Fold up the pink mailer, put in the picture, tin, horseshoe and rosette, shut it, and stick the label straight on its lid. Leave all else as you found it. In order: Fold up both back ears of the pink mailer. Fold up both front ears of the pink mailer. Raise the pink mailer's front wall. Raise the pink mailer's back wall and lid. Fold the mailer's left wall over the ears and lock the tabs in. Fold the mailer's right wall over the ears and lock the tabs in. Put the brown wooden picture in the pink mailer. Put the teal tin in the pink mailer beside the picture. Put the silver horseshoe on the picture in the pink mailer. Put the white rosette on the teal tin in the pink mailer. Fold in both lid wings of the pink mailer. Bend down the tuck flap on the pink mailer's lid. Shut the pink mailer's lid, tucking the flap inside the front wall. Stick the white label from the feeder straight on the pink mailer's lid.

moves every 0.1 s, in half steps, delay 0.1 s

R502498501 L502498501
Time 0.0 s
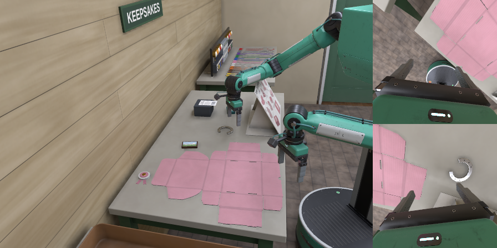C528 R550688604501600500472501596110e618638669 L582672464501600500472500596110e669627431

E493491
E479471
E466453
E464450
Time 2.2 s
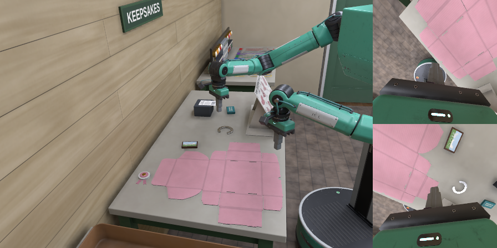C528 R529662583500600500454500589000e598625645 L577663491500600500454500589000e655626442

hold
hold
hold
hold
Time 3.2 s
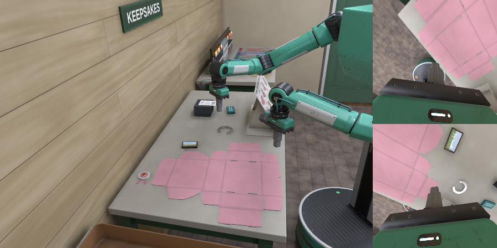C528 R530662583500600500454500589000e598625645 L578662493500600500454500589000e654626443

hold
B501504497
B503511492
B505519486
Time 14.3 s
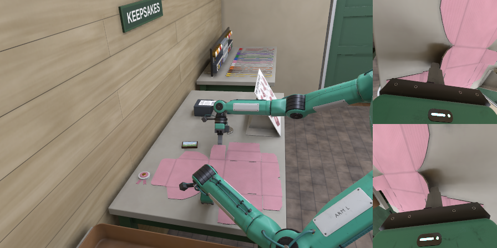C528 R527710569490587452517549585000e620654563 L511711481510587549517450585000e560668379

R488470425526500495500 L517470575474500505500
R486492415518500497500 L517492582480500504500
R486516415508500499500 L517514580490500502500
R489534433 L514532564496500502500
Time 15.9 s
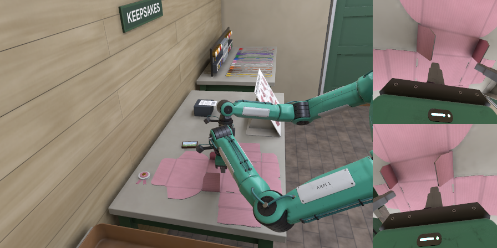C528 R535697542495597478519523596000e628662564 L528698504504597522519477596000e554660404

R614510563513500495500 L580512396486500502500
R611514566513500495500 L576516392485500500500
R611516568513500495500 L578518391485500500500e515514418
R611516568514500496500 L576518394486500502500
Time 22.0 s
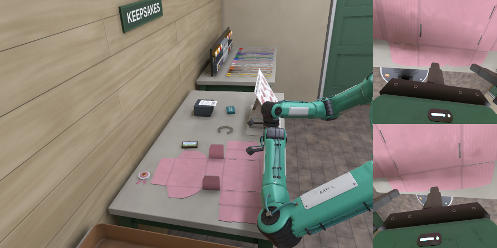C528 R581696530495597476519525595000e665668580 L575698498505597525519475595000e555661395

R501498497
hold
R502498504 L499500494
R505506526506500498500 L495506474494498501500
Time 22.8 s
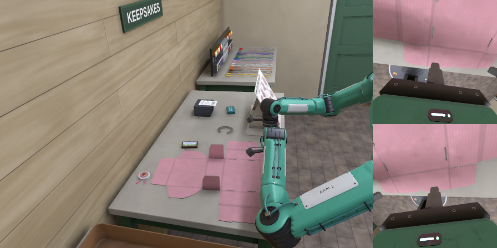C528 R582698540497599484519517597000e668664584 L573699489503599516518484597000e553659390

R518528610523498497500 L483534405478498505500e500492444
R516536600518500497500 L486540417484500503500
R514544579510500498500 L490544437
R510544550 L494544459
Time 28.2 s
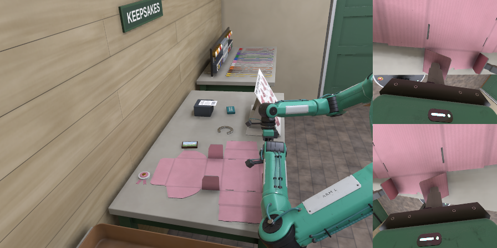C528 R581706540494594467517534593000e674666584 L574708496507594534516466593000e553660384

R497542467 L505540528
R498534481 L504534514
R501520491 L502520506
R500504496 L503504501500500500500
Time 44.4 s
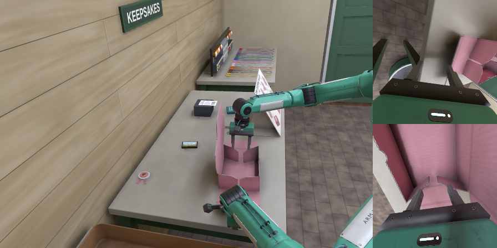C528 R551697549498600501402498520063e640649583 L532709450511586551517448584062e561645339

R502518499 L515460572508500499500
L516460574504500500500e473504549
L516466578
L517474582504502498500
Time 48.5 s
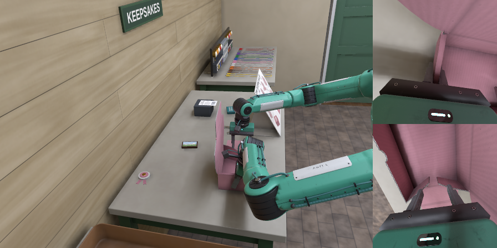C528 R551697549497600501402497520062e640649582 L535713497466594506519500598009e546644403

L497552499
L497548499500502500504
L497532499
L496518500
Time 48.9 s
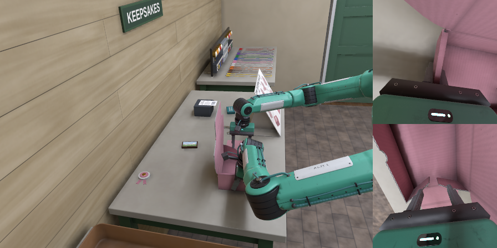C528 R551697549497600501402497520062e639649582 L536715497468594506519500598009e546644404

L496514500
hold
hold
R503502503501500502503 L496510502
R508484508501500502503 L496506502
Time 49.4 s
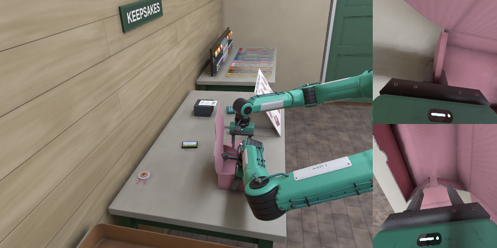C528 R551697549497600500402497520062e639649582 L536715497468594506519500598009e546644403

R511464511 L496502500
R512450508501504502500 L498498494
R512464502500524500500 L497498477
R508484499499548498500 L493498457
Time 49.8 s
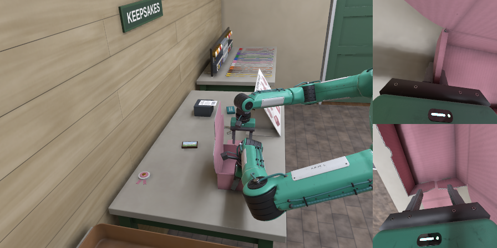C528 R553691552497600501402497521065e641647585 L535715497468594507520500598009e545644403

R507496495499564498500 L488500442e494492450
R507498495500574500500 L487500434e493488442
R509500496498578501500 L487500429e495490437
R509500496497578499500 L487500427
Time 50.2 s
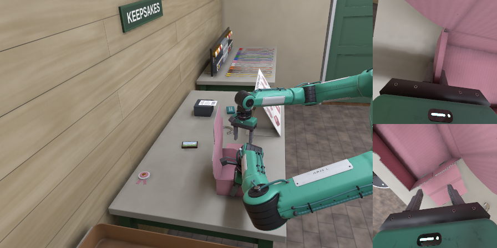C528 R554689551498600501422498562065e642649584 L533715486467594507519500598009e544642392

R507500497499578498500e498514490 L487500429
R506504504499578498500 L487500429
R506520525497570499500 L487500429
R505540548498560501500 L486500432
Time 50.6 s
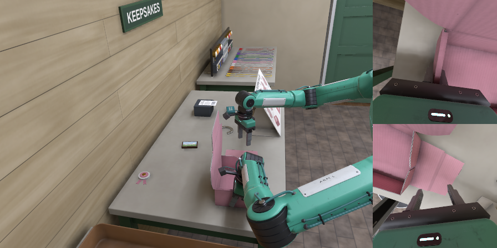C528 R556689552500600501470499595065e642653582 L530715470467594507520500598009e544641376

R501550565500548500500 L488500442e506486454
R499550568502538499500 L493502457
R497544560501530502500 L496508476
R499534544501522502500 L498514490
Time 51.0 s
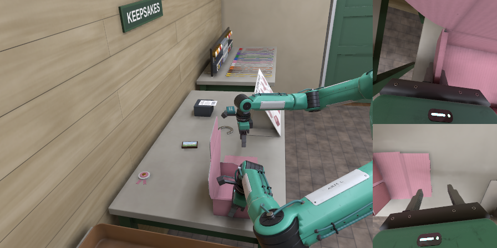C528 R556699564501600500509500600065e647656582 L527715458467594507519500598009e546638364

R501516523500512500500 L499514498
R500504504 L499514498500500504500
hold
hold
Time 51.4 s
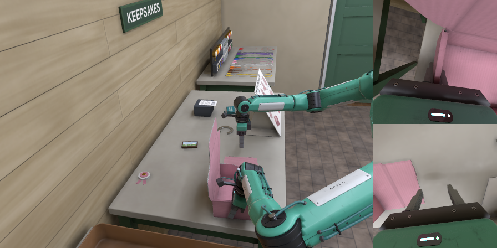C528 R556704571500600499519501598065e648657582 L527715457468595506519500598009e546638364

hold
hold
R499498498
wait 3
R499516498
R499536498
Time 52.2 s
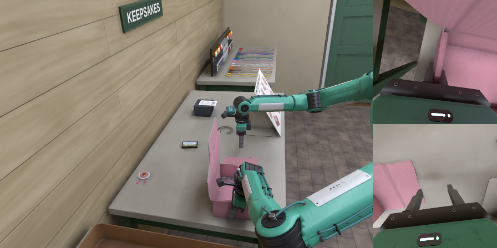C528 R556704570500600500519500598065e648657582 L527715457468595506519500598009e546638364

R499544498
R499540498
R499536498
R499530494
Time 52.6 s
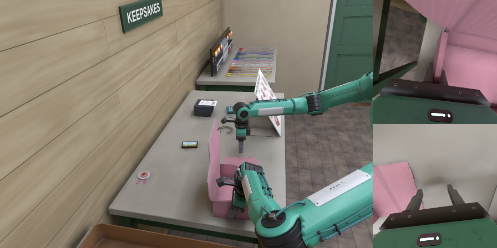C528 R555713570500600499519500598065e648660580 L527715457468595506519500598009e546638364

R497518484
R496504476
R496502480
hold
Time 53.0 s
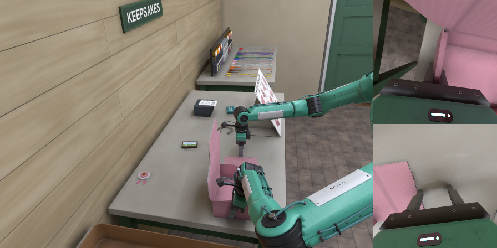C528 R555717568500600499519501598064e647662578 L527715457468595506519500598009e546638364

hold
R499500492
R498494490
R497484488490500502500
R496474484476500506500
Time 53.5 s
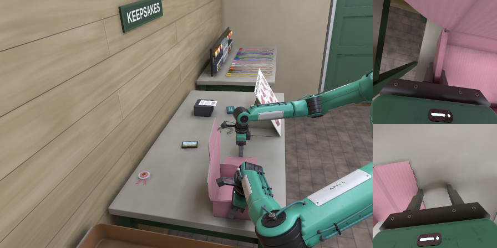C528 R555717567500600500519500598063e647662578 L527715457468595506519500598009e546638364

R495474478460500508500
R495476472446500512500
R494480461442500512500
R491482449446500510500
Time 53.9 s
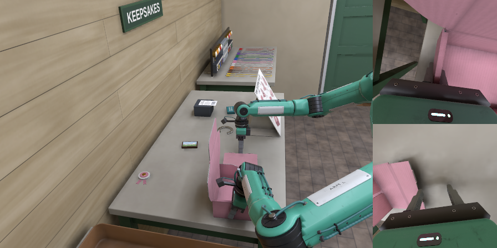C528 R554711565495596474519527594063e650663579 L527715457468595506519500598009e546638364

R489480437460500508500
R487474434474500505500
R486464432484500503500e486506488
R485458428490500502500
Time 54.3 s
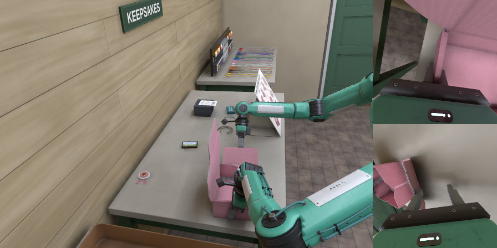C528 R552708556490584447517554583064e650667575 L527715457468595506519500598009e546638364

R484462422
R484470417498500501500
R484476417496500502500
R483484418
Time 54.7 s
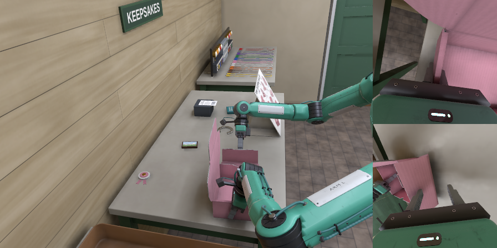C528 R549699538489581442516559579065e647669572 L527715457468595506519500598009e546638364

R483492420502500499500
R486494426510500498500
R488498436518500497500
R491502449521498498500
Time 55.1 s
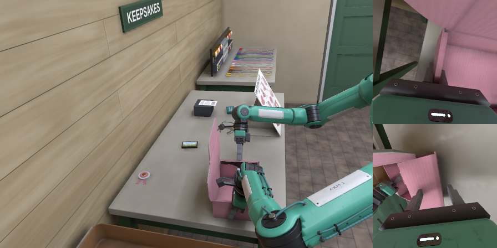C528 R545696521489582444516557580065e641671567 L527715457468595506519500598009e546638364

R495502472514498498500
hold
hold
hold
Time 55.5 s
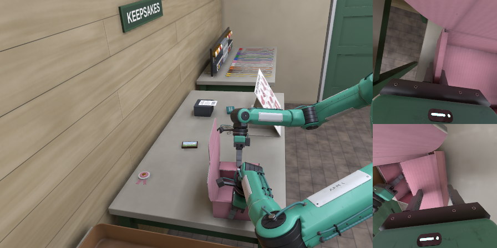C528 R544696514491588453517548586065e637670564 L527715457468595506519500598009e546638364

hold
R497502484508500499490
R494504470518500497500
R494510475536500493500
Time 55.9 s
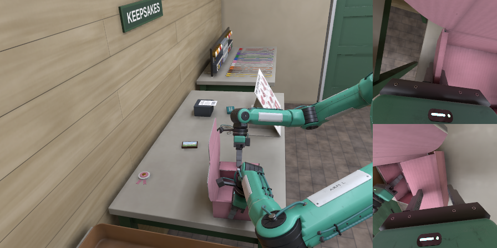C528 R544697513491589454517547587058e636669563 L527715457468595506519500598009e546638364

R494518492551500493500
R489522500555504507500
R485528506552504521500
R483536507536502528500
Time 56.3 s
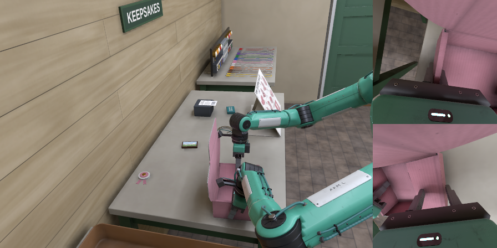C528 R542699509493598482518519596055e627665560 L527715457468595506519500598009e546638364

R483540507519502529500e518512506
R488540507509500527500
R492534508504500520500
R497520503502500510500
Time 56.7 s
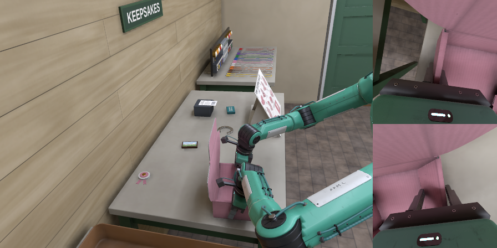C528 R538707511473596505519500598055e630667560 L527715457468595506519500598009e546638364

R499508503
hold
hold
R501504513500500500460
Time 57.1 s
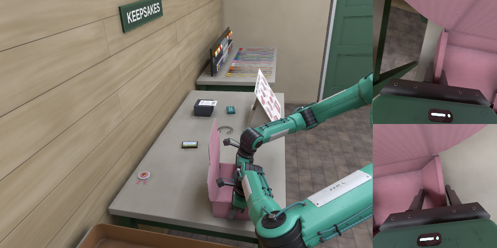C528 R538710511467594506519500598055e632669561 L527715457468595506519500598009e546638364

R504506524500500500460
R504504524501500502460
R504500520503502501471
R503500516
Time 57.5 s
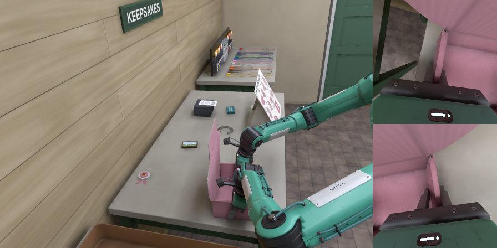C528 R538711514466594505519502598024e634669563 L527715457468595506519500598009e546638364

hold
hold
R499504503502498499500
hold
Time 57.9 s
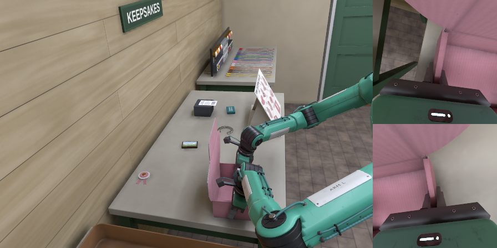C528 R538711516466594506520500598009e634668563 L527715457468595506519500598009e546638364

hold
R498512501500500500504
R497522499
R497536499
R498548501
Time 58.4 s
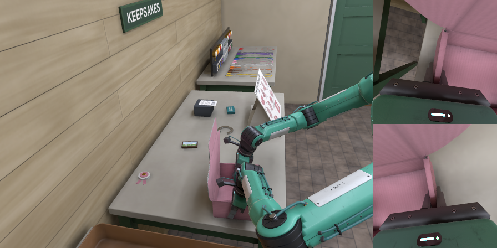C528 R538711516466594506520500598009e634669563 L527715457468595506519500598009e546638364

R500552500501498497504
R500548500
R500532500500498500500
R498516501
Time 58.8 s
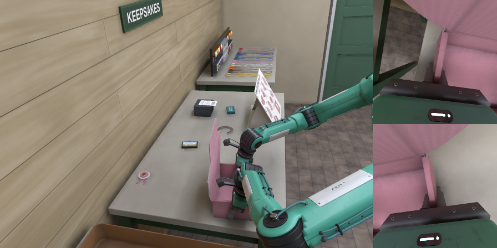C528 R538714516467594507520500598010e634669562 L527715457468595507519500598009e546638364

R498512501
hold
R497512499
hold
R497510499501500502525 L500512500500500504525
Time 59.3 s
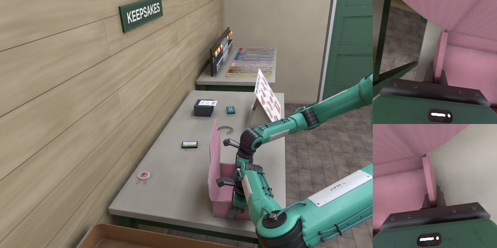C528 R538714516467594507520500598009e634670562 L527715457468595506519500598009e546638364

R497496499 L501498502
R497482497 L501484506
R498482496 L501482506
L503488503
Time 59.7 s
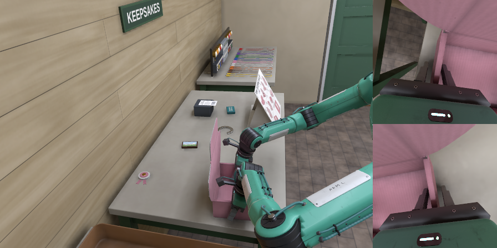C528 R538712516467594507520500598034e634669562 L527714457468594506519500598034e546638364

hold
hold
hold
hold
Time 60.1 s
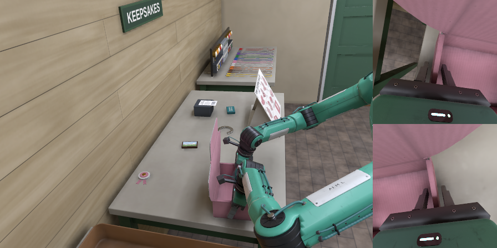C528 R538711515467594507520500598034e634669562 L527713457466594506519500598034e546637364

hold
R503500501
R503500503 L504500500
hold
hold
